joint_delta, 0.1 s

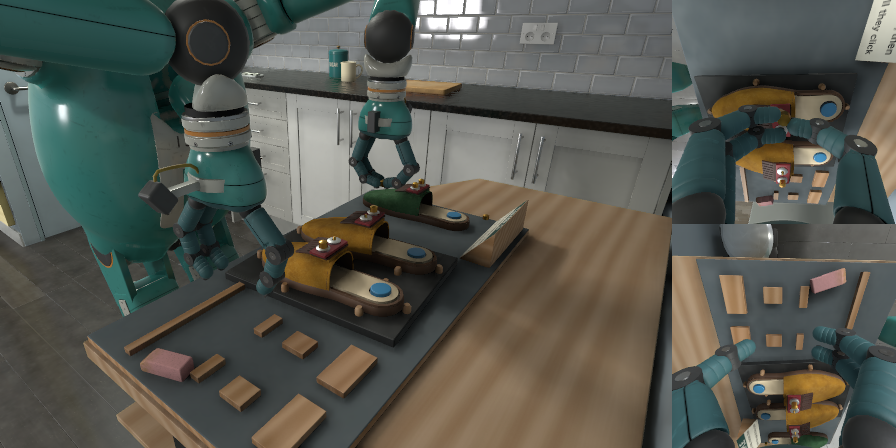R joints 93 69 -83 104 -84 78 53, 463 -233 944, 1 1 -100, -100 -3 -1, 60, tips 0 -39 138, 12 38 139, -12 38 139. L joints 115 50 -109 104 -72 62 66, 443 112 938, -1 0 -100, 100 -2 -1, 3, tips 0 12 129, 12 -11 131, -12 -5 129. Torso joints 477. Base. Camera 778 -489 1192, -53 73 -43, 81 58 0

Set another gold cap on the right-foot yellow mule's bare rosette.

R497497498497500498499501t500500500i500500500m500500500 L502451508485510493559497t500498498i500505497m500499500 T501 B500500500
